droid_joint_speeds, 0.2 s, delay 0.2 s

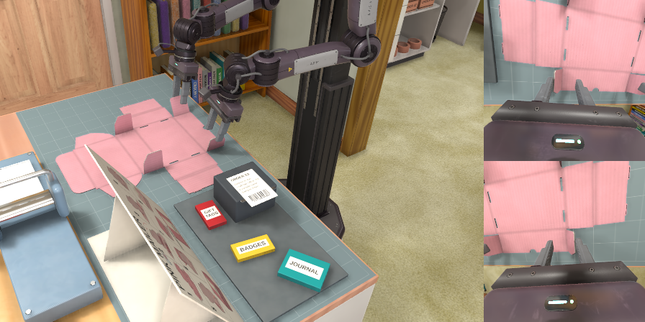R joints -14 1 -13 103 -8 -74 22, 415 -104 926, 24 14 -96, 0 -99 -14, 44. L joints -14 2 -11 104 -16 -74 29, 414 112 927, 24 -14 -96, 0 -99 14, 44. Torso joints 945. Base. Camera 974 1058 1711, -44 -64 -63, -84 55 4

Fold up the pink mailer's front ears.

[0.02, 0.13, -0.41, -0.21, 0.31, 0.55, 0.15, 0.60, 0.04, 0.27, -0.55, -0.18, 0.47, 0.60, 0.18, 0.60, 0.000, 0.000, 0.000, 0.00]
